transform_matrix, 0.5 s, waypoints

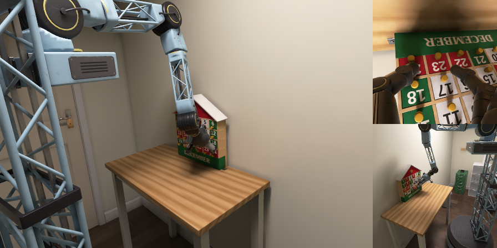R 702 -91 121, 69 12 -71, 9 96 25, 60, tips 0 -42 176, 30 125 157, 0 41 178, -30 124 157. Camera -294 -697 562, 78 57 -25, 57 -82 -7
matrix: -0.718 0.093 0.690 0.702 0.242 0.963 0.123 -0.091 -0.653 0.255 -0.713 0.121; gripper: 0.060; thumb: 0.000 -0.042 0.176; index: 0.030 0.125 0.157; middle: 0.000 0.041 0.178; ring: -0.030 0.124 0.157

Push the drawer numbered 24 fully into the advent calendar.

matrix: -0.717 0.090 0.692 0.676 0.241 0.962 0.125 -0.084 -0.654 0.256 -0.711 0.124; gripper: 0.072; thumb: 0.000 -0.051 0.176; middle: 0.000 0.048 0.178
